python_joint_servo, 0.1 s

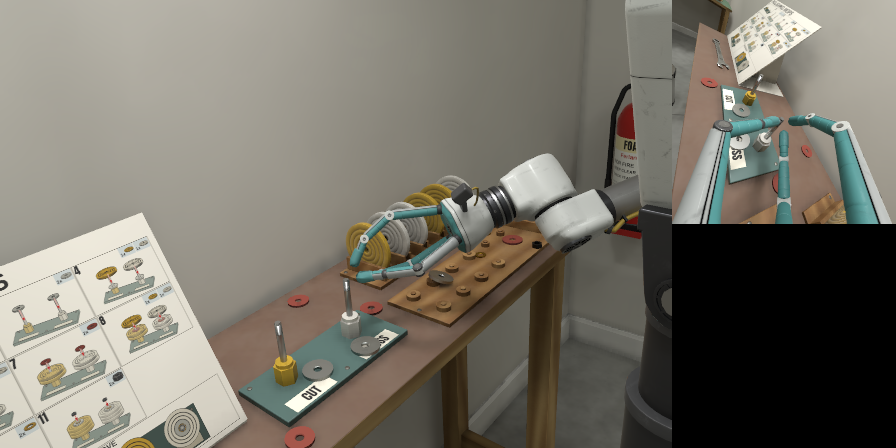R joints 10 47 -66 121 -15 -12 131, 429 64 104, 50 80 -31, 86 -51 8, 16, tips 0 -15 199, 13 7 199, -12 7 199. Torso joints 482. Base. Camera -158 565 515, 72 -57 -39, -65 -75 -10
arm.servo_j([0.180, 0.826, -1.146, 2.106, -0.270, -0.216, 2.278])
arm.gripper.move(0.016)
arm.move_thumb(0.000, -0.015, 0.199)
arm.move_index(0.013, 0.007, 0.199)
arm.move_middle(-0.012, 0.007, 0.199)
torso.move(0.482)
base.move(0.000, 0.000, 0.000)

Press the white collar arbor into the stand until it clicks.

arm.servo_j([0.443, 0.898, -1.380, 2.220, -0.176, -0.421, 2.301])
arm.gripper.move(0.017)
arm.move_thumb(0.000, -0.014, 0.199)
arm.move_index(0.013, 0.007, 0.200)
